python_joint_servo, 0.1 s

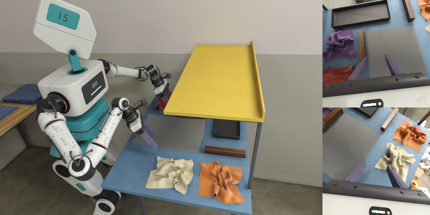R joints 58 33 -55 125 52 -99 48, 459 -86 120, 43 20 -88, 42 -91 0, 80. L joints 47 50 -40 125 51 -100 52, 486 243 112, 46 0 -89, 0 -100 0, 67. Torso joints 306. Base. Camera 793 -906 841, -27 81 -52, 96 27 -9
right.servo_j([1.005, 0.584, -0.964, 2.185, 0.909, -1.732, 0.833])
right.gripper.move(0.080)
left.servo_j([0.813, 0.865, -0.700, 2.181, 0.884, -1.751, 0.915])
left.gripper.move(0.067)
torso.move(0.306)
base.move(0.000, 0.000, 0.000)

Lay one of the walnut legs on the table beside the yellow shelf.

left.servo_j([0.792, 0.912, -0.675, 2.083, 0.906, -1.665, 0.811])
left.gripper.move(0.057)
